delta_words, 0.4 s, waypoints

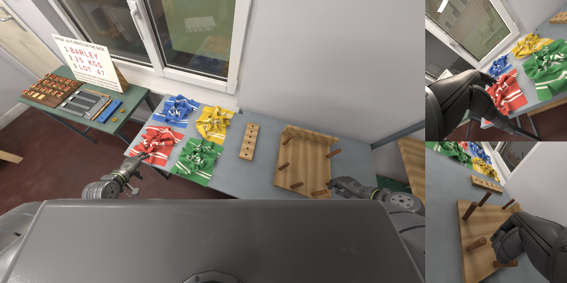R 502 625 105, 0 100 -1, -40 1 92, 0, tips 18 37 67, 14 44 106, 5 36 63, -8 33 55, -19 32 50. L -298 594 192, 3 98 21, -14 21 -97, 81, tips 13 11 103, 20 -89 104, 5 -90 105, -8 -33 56, -18 -33 50. Base. Head 0 62. Camera 762, 0 88 47, 100 0 0

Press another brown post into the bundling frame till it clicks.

R right 72 up 6 away 37 cw 12t499500500i501496499m500500501r500500501l500500500 L right 0 tipaway 0t500500500i500500500m500500500r500500500l500500500 B500500500 E502500
